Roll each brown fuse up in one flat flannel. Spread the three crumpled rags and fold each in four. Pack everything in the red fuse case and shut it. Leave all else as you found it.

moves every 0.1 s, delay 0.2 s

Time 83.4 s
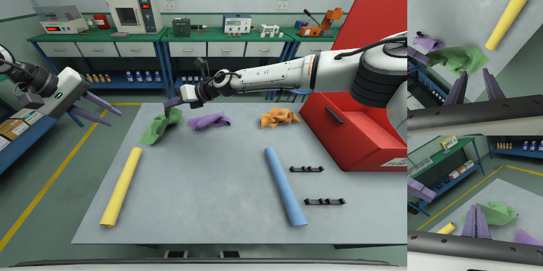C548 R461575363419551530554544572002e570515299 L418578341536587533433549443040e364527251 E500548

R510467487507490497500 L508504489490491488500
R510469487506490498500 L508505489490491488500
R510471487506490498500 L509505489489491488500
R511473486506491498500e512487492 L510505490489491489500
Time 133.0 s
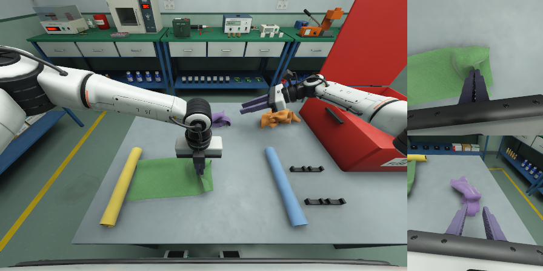C548 R543595379423557529535500594039e602542287 L494613308500600500600500499003e423522300 E500548

hold
hold
L502503500
L505507500
L506509500
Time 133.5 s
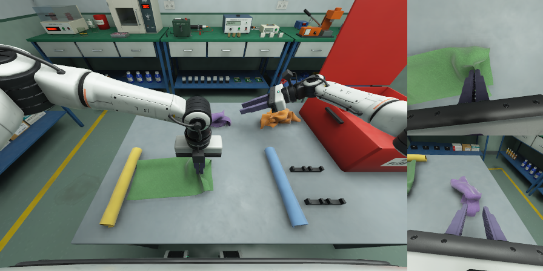C548 R543595379423557529535500594039e603542287 L495613308500600500600500499003e424522300 E500548

L506509500
L507509500
L507509500
L506507500
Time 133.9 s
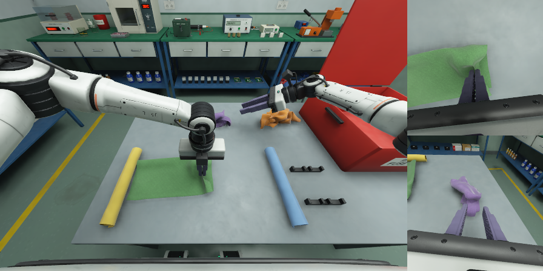C548 R543595379423557529535500594039e602542287 L497616308500600500600500499003e427524301 E500548

L505505500500500500513
L504504500
L504503500501500500527
L503502500
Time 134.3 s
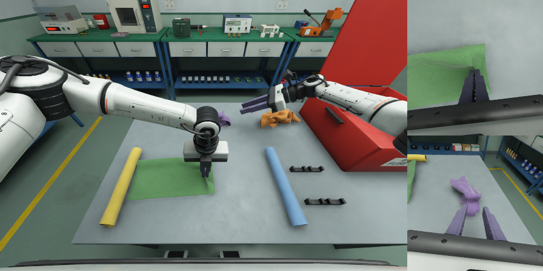C548 R543595379423557529535500594039e602542287 L500619308500600500600500499006e429526301 E500548

L502500500500500500516
L502500500
L501499500500500500509
L499495500
